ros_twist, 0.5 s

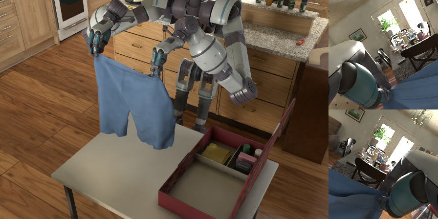R 734 -148 559, 47 5 -88, 88 -3 47, 0, tips 21 51 152, 29 69 155, 6 65 154. L 733 176 561, 47 -4 -88, -88 -2 -47, 0, tips 22 -47 153, 31 -63 155, 7 -61 154. Base. Camera 1844 888 1360, -68 -41 -60, -52 85 1

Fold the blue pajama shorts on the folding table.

right_twist: {linear: {x: -0.116, y: 0.024, z: 0.001}, angular: {x: -0.01, y: 0.23, z: 0.02}}
right_gripper: {position: 0.000}
right_thumb: {thumb_x: 0.000, thumb_y: 0.000, thumb_z: 0.000}
right_index: {index_x: 0.000, index_y: 0.000, index_z: 0.000}
right_middle: {middle_x: 0.000, middle_y: 0.000, middle_z: 0.000}
left_twist: {linear: {x: -0.114, y: 0.026, z: 0.002}, angular: {x: 0.00, y: 0.22, z: -0.01}}
left_gripper: {position: 0.000}
left_thumb: {thumb_x: 0.000, thumb_y: 0.000, thumb_z: 0.000}
left_index: {index_x: 0.000, index_y: 0.000, index_z: 0.000}
left_middle: {middle_x: 0.000, middle_y: 0.000, middle_z: 0.000}
cmd_vel: {linear: {x: 0.000, y: 0.000}, angular: {z: 0.000}}
